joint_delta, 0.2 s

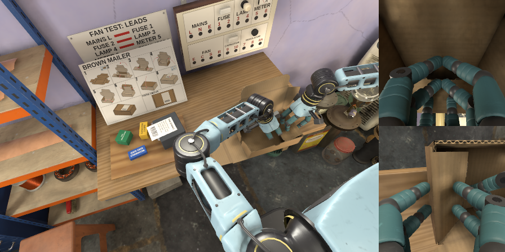R joints 86 62 -102 119 -94 65 155, 411 -175 835, 3 24 -97, 14 96 24, 28, tips 18 -22 131, 19 22 131, -19 22 131, -19 -22 131. L joints 81 12 -100 87 -88 56 64, 424 -103 818, -7 -40 -91, 99 -14 -1, 0, tips 19 7 130, 19 -6 130, -19 -7 130, -19 6 130. Torso joints 651. Base. Camera 110 311 1559, 56 -13 -82, -40 -91 -12

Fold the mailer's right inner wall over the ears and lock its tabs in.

R500499500499500500500497t501502500i500498500m500499500r500503500 L495479495489485489519500t500497499i500505498m500504499r500497499 B500500500
